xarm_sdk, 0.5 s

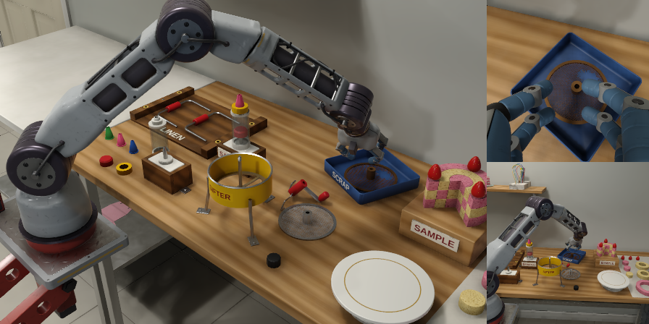R 931 -387 105, 58 21 -79, 33 -94 0, 32, tips 18 -24 147, 18 24 147, -18 24 147, -18 -24 146. Camera -123 -1047 853, 59 61 -54, 71 -71 -2
arm.set_servo_cartesian([930.7, -386.8, 105.0, -179.9, -38.1, 19.2])
arm.set_gripper_position(215)
arm.move_thumb(18.4, -24.0, 146.7)
arm.move_index(18.4, 23.8, 146.6)
arm.move_middle(-18.4, 24.3, 146.6)
arm.move_ring(-18.4, -23.9, 146.4)

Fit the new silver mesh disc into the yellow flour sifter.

arm.set_servo_cartesian([803.9, -383.7, 111.4, -179.8, -38.3, 41.1])
arm.set_gripper_position(214)
arm.move_thumb(18.4, -24.1, 146.7)
arm.move_index(18.4, 24.0, 146.8)
arm.move_middle(-18.4, 24.5, 146.8)
arm.move_ring(-18.4, -24.2, 146.7)
